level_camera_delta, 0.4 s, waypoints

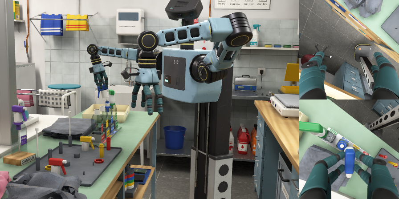R -273 299 2262, 25 97 -3, 41 -13 -90, 17, tips 19 -15 131, 19 19 131, -19 17 131, -19 -17 131. L -6 236 1264, 0 100 0, -44 0 90, 112, tips 19 66 131, 19 -66 131, -19 -66 131, -19 66 131. Base. Camera 599, 0 16 99, 100 -2 0

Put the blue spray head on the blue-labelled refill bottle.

R503498518501509499485t500520490i500469483m500469483r500530484 L500500500500500500500 B500500500
